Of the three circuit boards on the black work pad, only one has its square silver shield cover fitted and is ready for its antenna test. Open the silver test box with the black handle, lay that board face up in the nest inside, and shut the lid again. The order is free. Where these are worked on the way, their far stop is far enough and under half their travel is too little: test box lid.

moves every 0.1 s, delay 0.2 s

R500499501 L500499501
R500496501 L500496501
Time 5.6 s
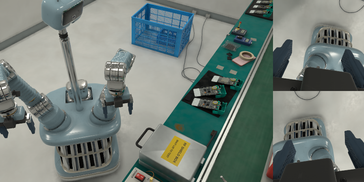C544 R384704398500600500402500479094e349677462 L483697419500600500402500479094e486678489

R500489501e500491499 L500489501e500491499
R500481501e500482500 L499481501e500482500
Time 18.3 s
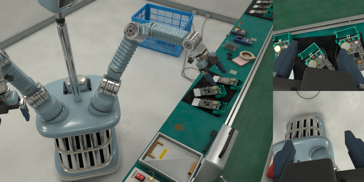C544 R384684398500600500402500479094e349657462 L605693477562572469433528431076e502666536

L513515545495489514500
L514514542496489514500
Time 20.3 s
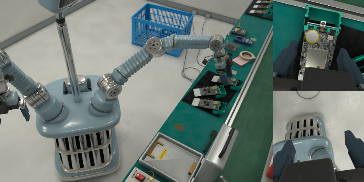C544 R384684398500600500402500479094e349657462 L629719500543587475449500414076e528687533

hold
L499498501500501500460
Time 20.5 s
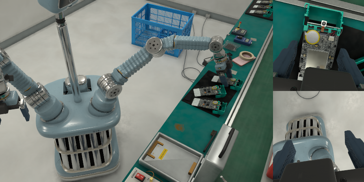C544 R384684398500600500402500479094e349657462 L629720500543587475449500414076e529687533

L499498501500501500460
L499499500500500500460
L499498500500499500460
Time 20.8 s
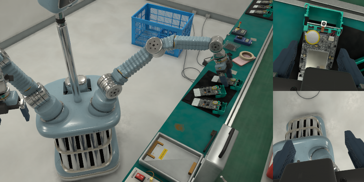C544 R384684398500600500402500479094e349657462 L629720500542587475448500414065e529688533

L499498500500500500490
L499498501500500500490
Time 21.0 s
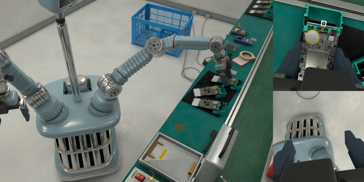C544 R384684398500600500402500479094e349657462 L629720500542587475449500414059e529687533

L499498501500500500490
hold
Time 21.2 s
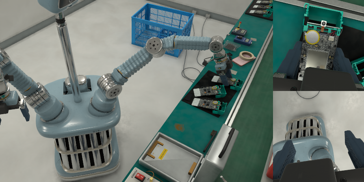C544 R384684398500600500402500479094e349657462 L629720500542587475449500414059e529687533

hold
hold
hold
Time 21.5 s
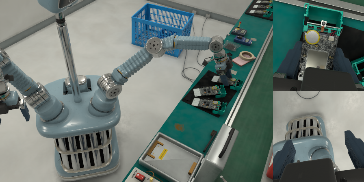C544 R384684398500600500402500479094e349657462 L629720500542587475449500414059e529688533

L499486501
L498474501
L496465502
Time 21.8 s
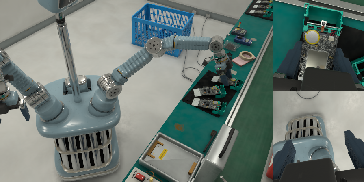C544 R384684398500600500402500479094e349657462 L629719500542587475449500414059e529688533

L493464504
L493470505
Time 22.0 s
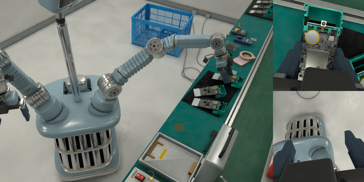C544 R384684398500600500402500479094e349657462 L629712500542587475449500414059e530687530

L494478504
L497488503
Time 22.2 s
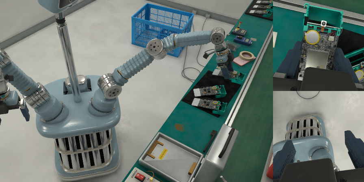C544 R384684398500600500402500479094e349657462 L627707501542587475449500414059e530687528

hold
hold
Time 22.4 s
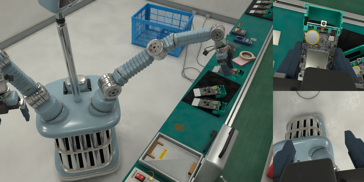C544 R384684398500600500402500479094e349657462 L627703501542587475449500414059e530686526

L488497487
L477497473
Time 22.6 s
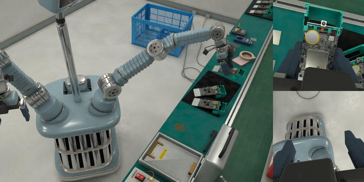C544 R384684398500600500402500479094e349657462 L627703501542587475449500414059e530687525

L467497463
L464498458500501500500
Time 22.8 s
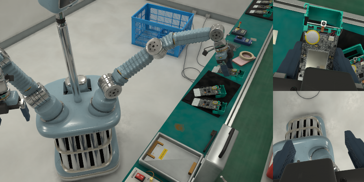C544 R384684398500600500402500479094e349657462 L623703496543587475449501414059e526682528

L462498455
L462498455
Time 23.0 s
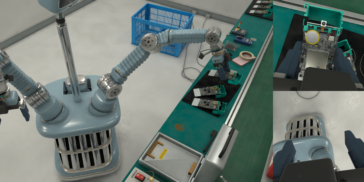C544 R384684398500600500402500479094e349657462 L616703488543587475449501414059e519676529

L463497454
L465497454
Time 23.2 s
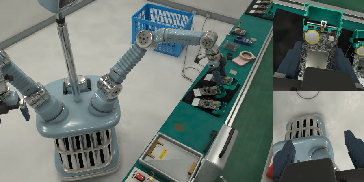C544 R384684398500600500402500479094e349657462 L608703478543587475448501414059e513670527

L466498453500501501500
L466498454
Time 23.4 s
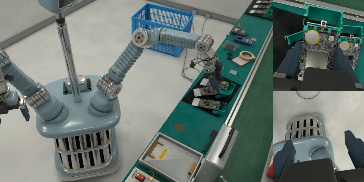C544 R384684398500600500402500479094e349657462 L603703471543587475448501414059e511668525

L465498455
L464498456499501500500
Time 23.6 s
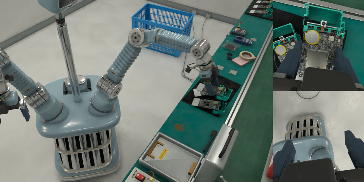C544 R384684398500600500402500479094e349657462 L595703458542587475448501415059e505663519

L464498456
L465497455
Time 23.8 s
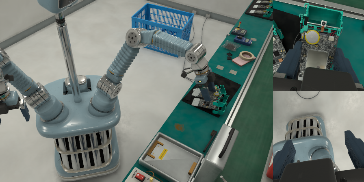C544 R384684398500600500402500479094e349657462 L587703449542587475448501415059e502662516

L464497456500501500500
L464497457
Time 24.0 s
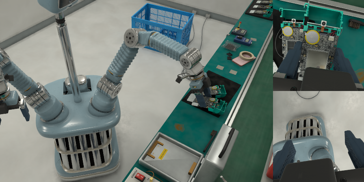C544 R384684398500600500402500479094e349657462 L580703440542587474447500415059e500660512

L464497457
L464497455
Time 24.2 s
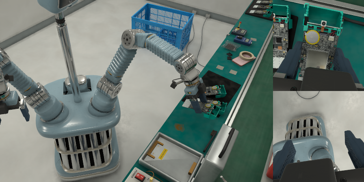C544 R384684398500600500402500479094e349657462 L573703431542587474447500415059e497659507

L465497455
L465497456500501500500e476499461
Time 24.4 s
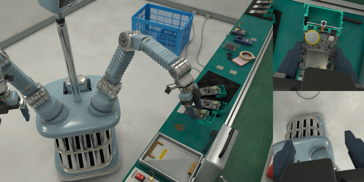C544 R384684398500600500402500479094e349657462 L566703421541587474447500415059e493658500

L464496455
L464496456
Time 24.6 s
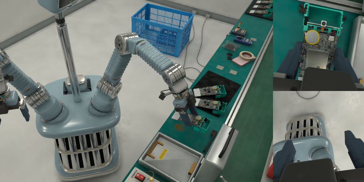C544 R384684398500600500402500479094e349657462 L561703414541587474447500415059e491657496

L465498456
L466501457
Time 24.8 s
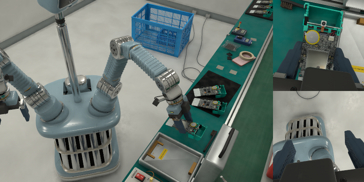C544 R384684398500600500402500479094e349657462 L553702405541588474446501416059e486658488

L472508459500501500500
L480515464
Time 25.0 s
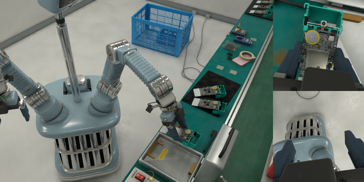C544 R384684398500600500402500479094e349657462 L544702393541588474446501416059e480660477

L490519474
L496517482
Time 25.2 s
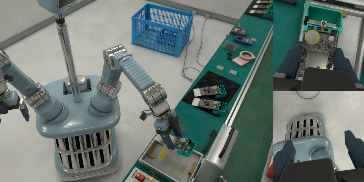C544 R384684398500600500402500479094e349657462 L540706385541588475446501416059e478662470

L500509491
L500502498
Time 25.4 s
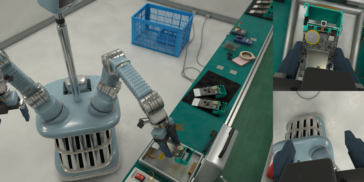C544 R384684398500600500402500479094e349657462 L539710381541588475446501416059e477664466

hold
hold
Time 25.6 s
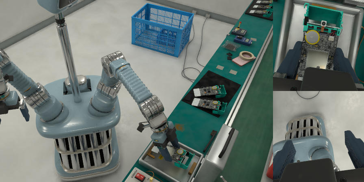C544 R384684398500600500402500479094e349657462 L539711380541588474446501416059e477665466

hold
hold
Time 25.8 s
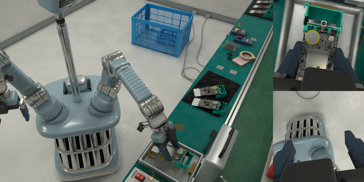C544 R384684398500600500402500479094e349657462 L539711380541588474446501416059e477665466

hold
L501498501
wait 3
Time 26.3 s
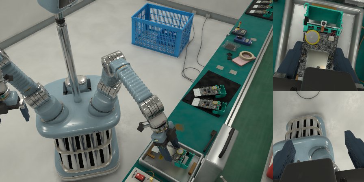C544 R384684398500600500402500479094e349657462 L539711380541588474446501416059e477665466

L500506501500500501500
L500513501
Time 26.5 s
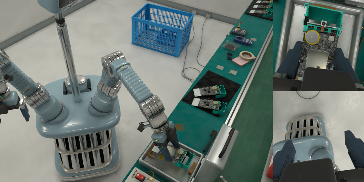C544 R384684398500600500402500479094e349657462 L539711380541588474446501416059e477665466

L500515500500499501500
L499511500
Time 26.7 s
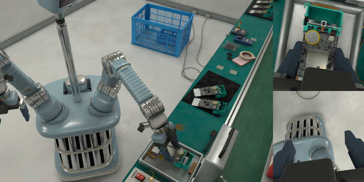C544 R384684398500600500402500479094e349657462 L540714380540588474446500416059e477665465

L499505501500500500500
L500501501500500500519
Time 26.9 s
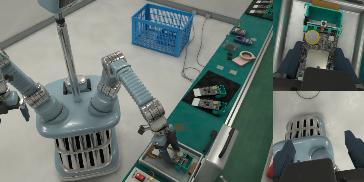C544 R384684398500600500402500479094e349657462 L540717380540588475446500416059e477665465

hold
hold
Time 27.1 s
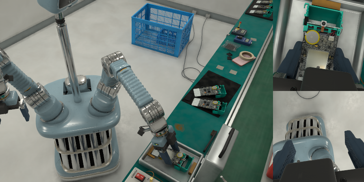C544 R384684398500600500402500479094e349657462 L540717380540588474446500416063e477665465

L499498501
hold
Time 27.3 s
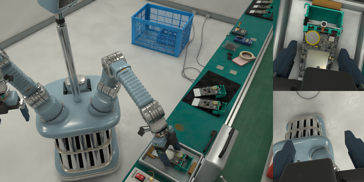C544 R384684398500600500402500479094e349657462 L540717380540588475446500416078e477665465

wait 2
L497482503
L496465504500501498500
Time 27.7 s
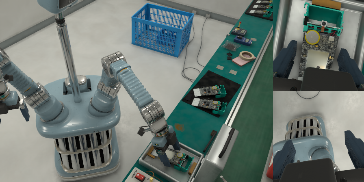C544 R384684398500600500402500479094e349657462 L540717380540588475446500416078e477665465

L498456503502505494500
L503459501504509489500
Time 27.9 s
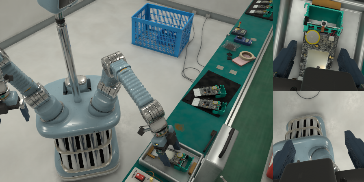C544 R384684398500600500402500479094e349657462 L539713380540588475446500416078e477664466

L507467499504511486500
L510474497504511485500
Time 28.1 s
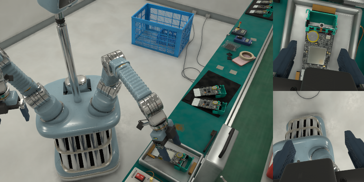C544 R384684398500600500402500479094e349657462 L539704381544586474443505418078e477664467

L512479496504511485500
L513481496504512484500
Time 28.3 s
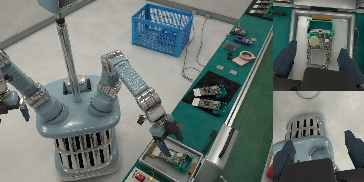C544 R384684398500600500402500479094e349657462 L540699381548583473438511422078e476664467

L512480496504512484500
L510480496504512485460
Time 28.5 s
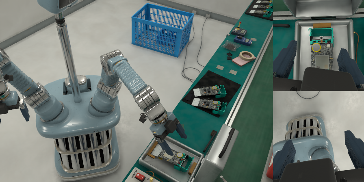C544 R384684398500600500402500479094e349657462 L543695379556578471433523429078e475663467

L510480496504511485460
L510481496504511485460
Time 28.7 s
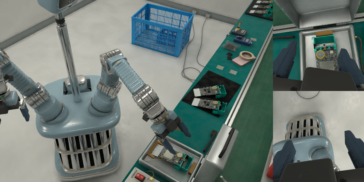C544 R384684398500600500402500479094e349657462 L546691378562572468430532436078e475663468

L510481496504512484469
L510480496504512484500
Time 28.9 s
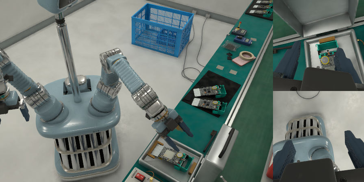C544 R384684398500600500402500479094e349657462 L548687377567566465429542443050e475662469

L510480496504511485500
L510480495504511485500
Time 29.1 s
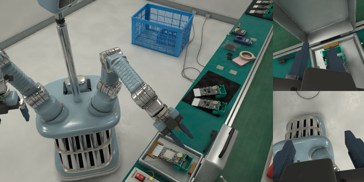C544 R384684398500600500402500479094e349657462 L550683376570560461430551451026e475661471

L510480496504512485500
L509480496504512485500
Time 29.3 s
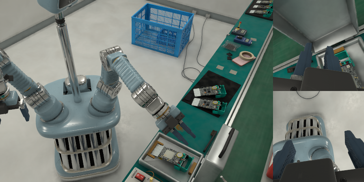C544 R384684398500600500402500479094e349657462 L552680375573553458432560458026e475661472

L509480496504512485500
L509480496504511485500
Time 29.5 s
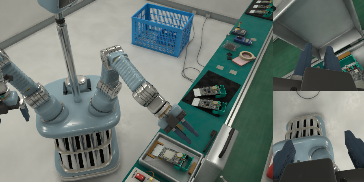C544 R384684398500600500402500479094e349657462 L554676374575547453436569466026e476660474

L509480496504511485500
L509479496503512485500
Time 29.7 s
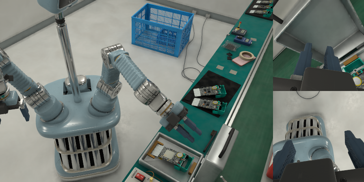C544 R384684398500600500402500479094e349657462 L556672373575540448441576474026e477660475

L509479496503512485500
L509479496504512484500
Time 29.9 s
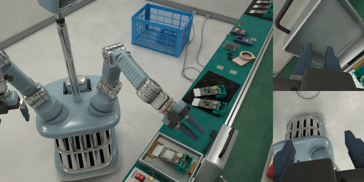C544 R384684398500600500402500479094e349657462 L558669372575536444446581479026e478660476

L508480496504512484500
L509480496504512485500
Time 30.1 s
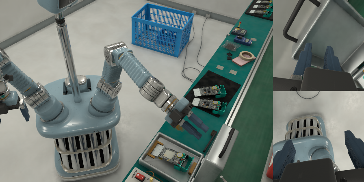C544 R384684398500600500402500479094e349657462 L560664371573528437455588487026e480659478

L508480496504512485500
L508482496504511485500
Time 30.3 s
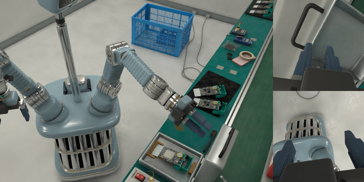C544 R384684398500600500402500479094e349657462 L562660370570522432465593494026e483660480

L507483496503511486500
L506485496503510488500
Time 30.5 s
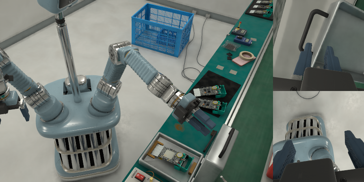C544 R384684398500600500402500479094e349657462 L564657369566517427474597499026e487660481

L504487498502507491500
L502491499501504494500
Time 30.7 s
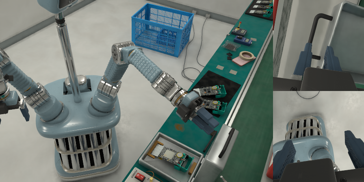C544 R384684398500600500402500479094e349657462 L565655368563514424482598503026e489660481

hold
hold
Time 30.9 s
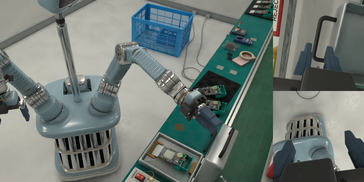C544 R384684398500600500402500479094e349657462 L566652367559510420490599505026e492661482

hold
hold
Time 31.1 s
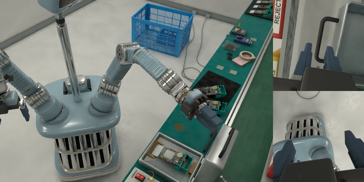C544 R384684398500600500402500479094e349657462 L566651367559510420491599506026e492661482

hold
hold
L498499501
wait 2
